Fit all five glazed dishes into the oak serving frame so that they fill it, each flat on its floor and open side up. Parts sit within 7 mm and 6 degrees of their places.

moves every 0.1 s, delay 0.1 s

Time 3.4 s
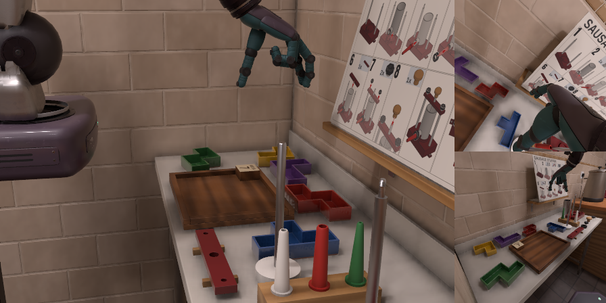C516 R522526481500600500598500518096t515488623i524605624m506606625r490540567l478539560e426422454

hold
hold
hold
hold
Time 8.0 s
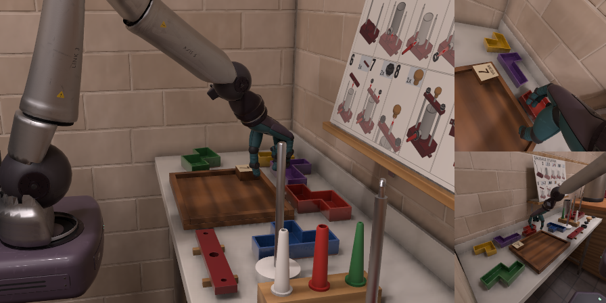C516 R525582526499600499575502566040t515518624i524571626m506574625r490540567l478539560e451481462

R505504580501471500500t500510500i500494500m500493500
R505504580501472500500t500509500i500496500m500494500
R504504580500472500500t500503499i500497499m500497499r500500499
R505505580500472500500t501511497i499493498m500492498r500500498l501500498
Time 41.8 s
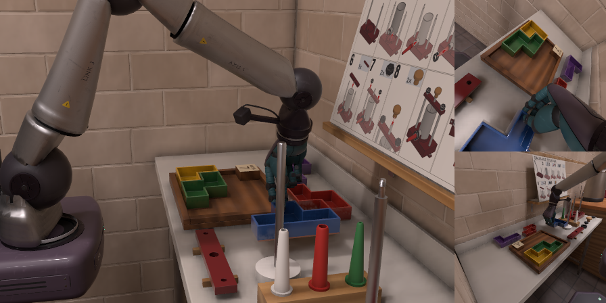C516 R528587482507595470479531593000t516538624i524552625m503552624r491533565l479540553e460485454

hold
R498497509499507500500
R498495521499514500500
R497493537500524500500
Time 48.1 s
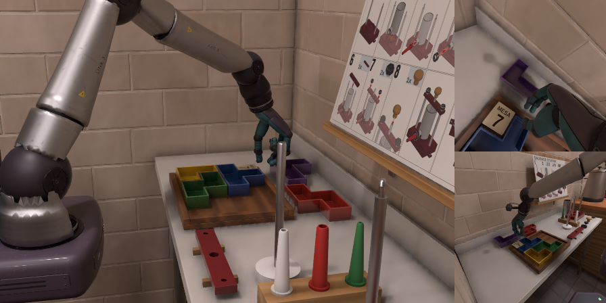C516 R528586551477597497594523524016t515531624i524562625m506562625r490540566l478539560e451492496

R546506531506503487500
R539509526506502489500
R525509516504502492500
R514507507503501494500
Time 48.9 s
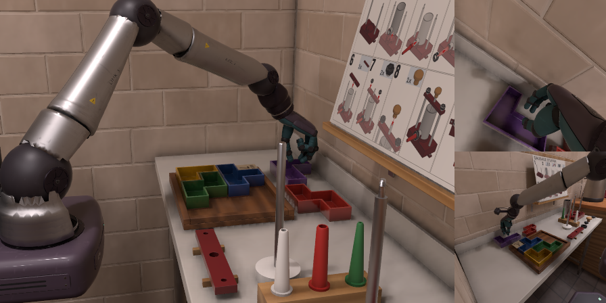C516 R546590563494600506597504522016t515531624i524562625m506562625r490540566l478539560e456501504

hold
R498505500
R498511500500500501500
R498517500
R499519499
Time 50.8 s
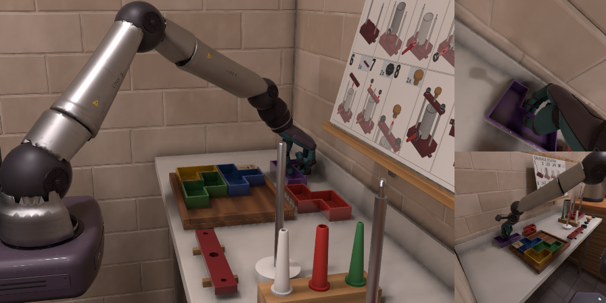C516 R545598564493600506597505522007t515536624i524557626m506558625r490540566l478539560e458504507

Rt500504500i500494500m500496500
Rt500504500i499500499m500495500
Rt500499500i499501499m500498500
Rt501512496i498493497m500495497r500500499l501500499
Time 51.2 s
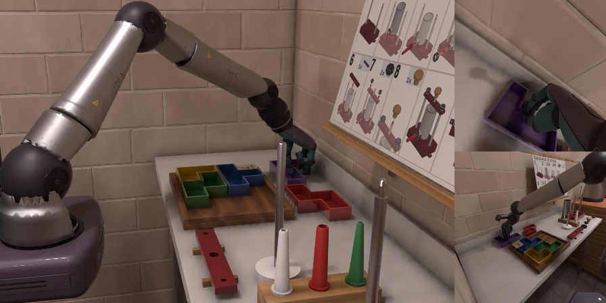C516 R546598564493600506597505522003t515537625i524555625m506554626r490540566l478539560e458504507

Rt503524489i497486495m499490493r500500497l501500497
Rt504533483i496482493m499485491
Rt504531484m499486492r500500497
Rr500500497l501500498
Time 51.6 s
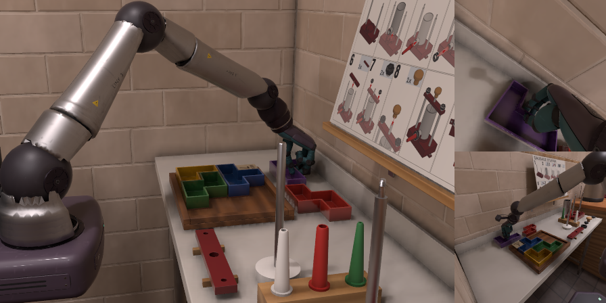C516 R545598564493600506597505522000t514540624i522553625m503553624r490540563l479540557e458504507

Ri498483492l501500498
Rr500500497l500500498
Rr500500497l500500498
hold
Rr500501497l500501498
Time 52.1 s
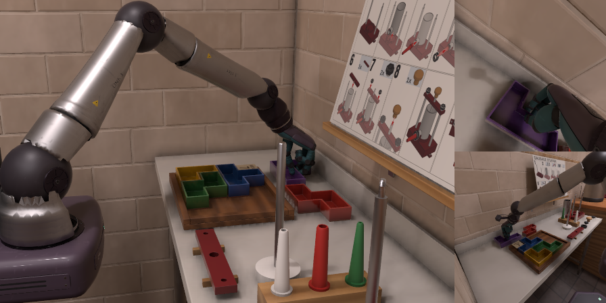C516 R545598564493600506597505522000t513540624i520553625m501553624r490539560l479540554e458504506

hold
hold
R500498499t505531484r500501499l500501498
hold
hold
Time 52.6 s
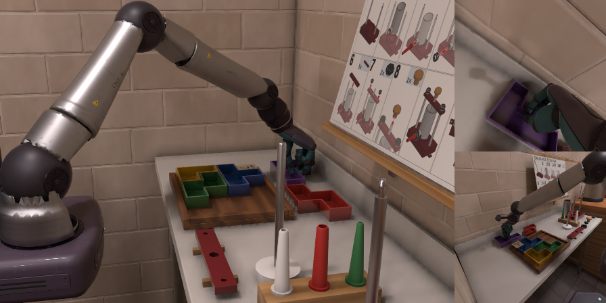C516 R546598564493600506597505522000t513540624i520553625m501553624r490541557l478541551e458504506

Ri499482492r500502499
hold
hold
R499499499r499498503
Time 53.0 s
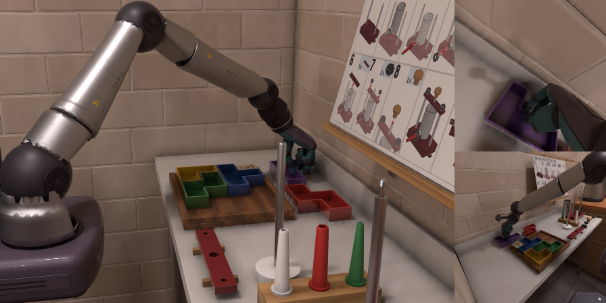C516 R546598564493600506597505522000t514539624i525551625m501552624r490543556l478541551e458504506

Rt503531484
Rr500497503
Rr500497503
Rt503532484
Rr500497503
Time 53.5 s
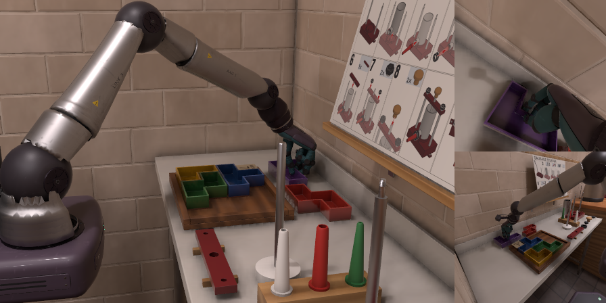C516 R546598564493600506597505522000t514538624i525551625m501552624r490536562l478541551e458504507

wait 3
R499494499
R499490499
R499483499
R499478498
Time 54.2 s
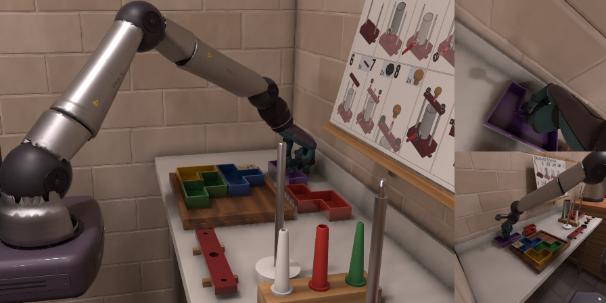C516 R546597564493600506597505522000t514538624i525551625m501552624r490536562l478541551e457503506

R499475499
R500476499
R500481499
R499486499
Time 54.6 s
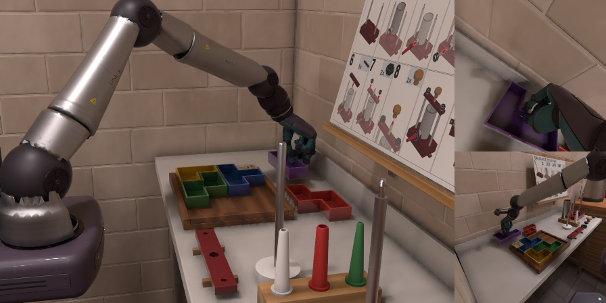C516 R546589564493600506597505522000t514538624i525551625m501552624r490536562l478541551e456501504

hold
R499495499
hold
hold
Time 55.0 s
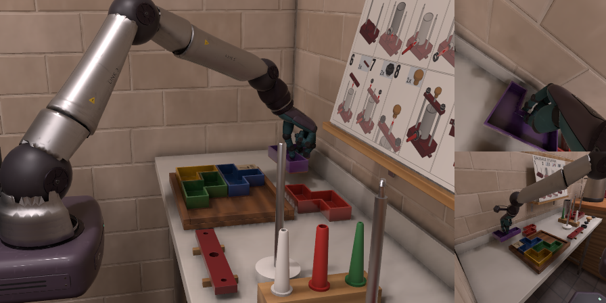C516 R546587564493600506597505522000t514538624i525551625m501552624r490536562l478541551e456500503

R499494498500493500500
R498489496500485500500
R495485491500474500500
R491484486501466500500
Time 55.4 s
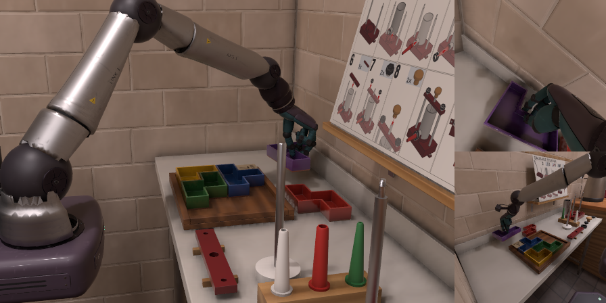C516 R545585563492600504593506536000t514538624i525551625m501552624r490536562l478541551e459498498

R488485481501460500500
R486486478501458500500
R485489477501456500500
R484492476501455500500
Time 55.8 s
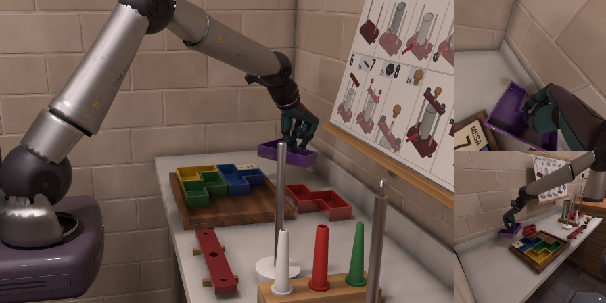C516 R541581556491600500566506575000t514538624i525550625m501552624r490536562l478541551e468494479

R483494476501455501500
R483496475501455501500
R483498475501455501500
R484499475501455501500e523516479
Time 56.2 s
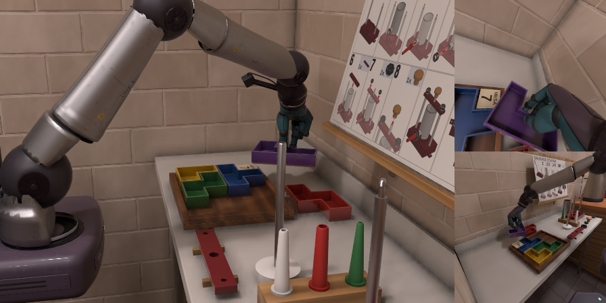C516 R535580546493600495511505599000t514538624i525550625m501552624r490536562l478541551e477497465

R483500475500455501500
R483500475500455501500
R482501474500455501500
R483501474500455502500
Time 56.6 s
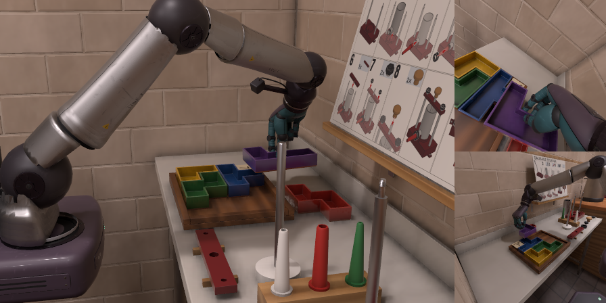C516 R530580539496600493466505594000t514538624i525550625m501552624r490536562l478541551e483502461

R483501474499455501500
R483502475499456501500
R482502474499456501500
R482503474499455501500
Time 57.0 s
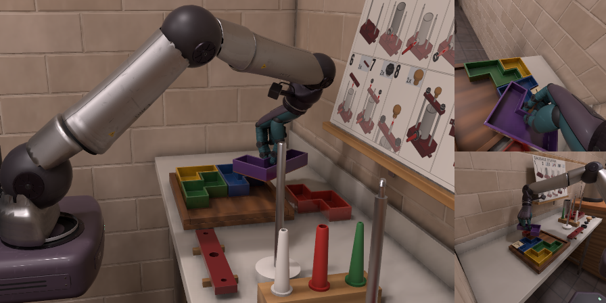C516 R525581531500600491423505564000t514538624i525550625m501552624r490536562l478541551e487507461

R482503474499455501500
R482504475499455500500
R483505476498457500500
R485506478498460500500
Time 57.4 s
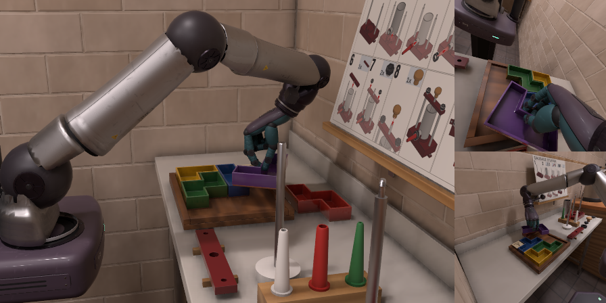C516 R519583522505600492402506516000t514538624i525550625m501552624r490536562l478541551e488508462

R488506483498468501500
R492505488499477501500
R495504493499487500500
hold
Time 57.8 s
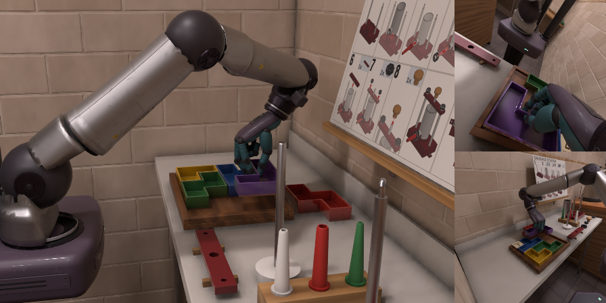C516 R517585518507600493401506484000t514538624i525550625m501552624r490536562l478541551e488508463

hold
hold
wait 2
R499499498
R498501498
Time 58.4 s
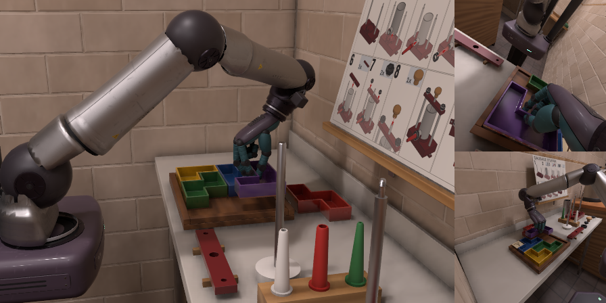C516 R516585518507599492402506483000t514538624i525550625m501552624r490536562l478541551e488508463

R498504498499500500500
R498505499
R499506499
R499506499
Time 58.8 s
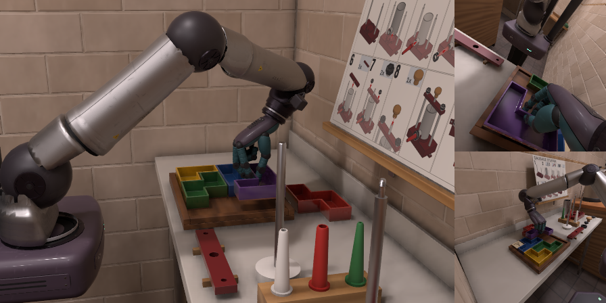C516 R516587518507599492402505483000t514538624i525550625m501552624r490536562l478541551e488508464

R499506499
R499505499
R499505499
R499505499
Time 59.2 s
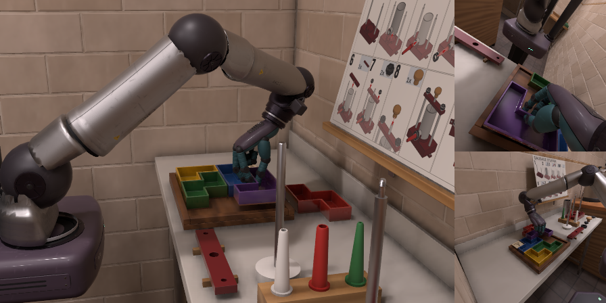C516 R516590518507599491402505483000t514538624i525550625m501552624r490536562l478541551e489509464

R500506499
R500506499
R499506499
R499505499
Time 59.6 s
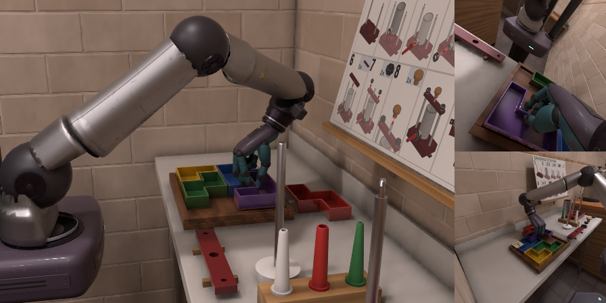C516 R516592518507599492402505483000t514538624i525550625m501552624r490536562l478541551e490510464

R499505499
R499506499
R499505499
hold
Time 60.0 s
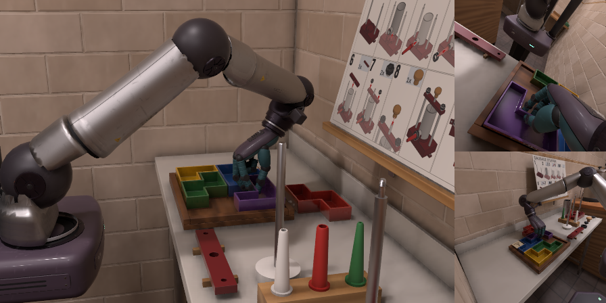C516 R516595518507599491402505483000t514538624i525550625m501552624r490536562l478541551e490511464

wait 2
Rt502525489i495488495m503490495r500499501
Rt500509497i498496498m501497498
R499497499t500499500i500501500m500501500r500501500
Rt500497500i501504500m499503500r500501499
R499497499t500495500i501506500m498505500
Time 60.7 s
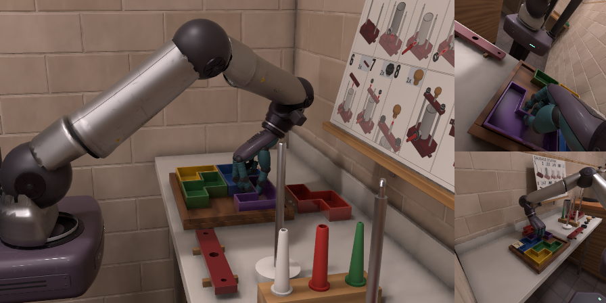C516 R516594518507599491402506483003t514536624i525553625m501554624r490536563l478541551e490511464

R500497499t501494500i500510500m500510501r500501501l500499504
R500496499i499508500m502507501r500502501l500499503
R500494499t501498500m504504501r500503503l501498506
R499490499i499502500m504500500l500499503
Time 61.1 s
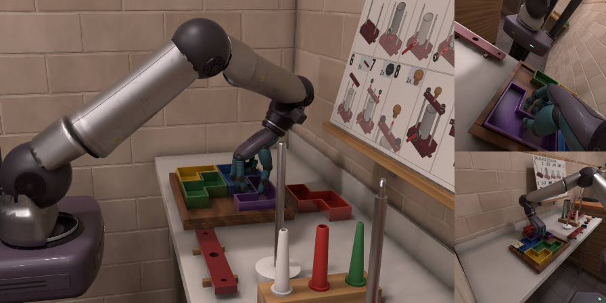C516 R516593518507599492402506483017t515530624i525562625m503562625r490538564l478540554e490511464

R499487498m503500500r500502502
R499486498i499500500l500500502
R499488498
R499492499
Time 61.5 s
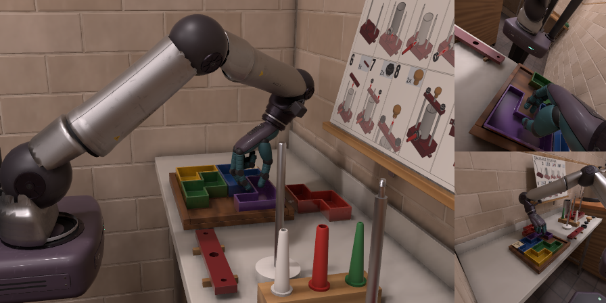C516 R516589517507599492402506483017t515531624i524562625m506562625r490540566l478539558e489509464

Rm501500500l500500502
hold
hold
R500496500501503499500l501500501
R502492501501508498500
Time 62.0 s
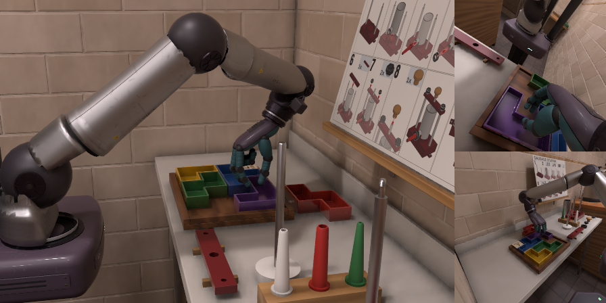C516 R516588517507599492402506483016t515531624i524562625m507562625r490540566l478539559e488508464

R508489504502517496500
R515489508502525495500
R521490512502532493500
R524492515501537492500
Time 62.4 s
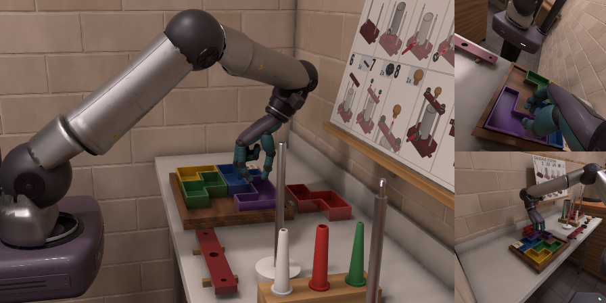C516 R520585520510599491401510505016t515531624i524562625m507562625r490540566l479539560e487507462

R525493516500539492500
R526494516500540492500
R526495517499540492500
R527497517498540492500
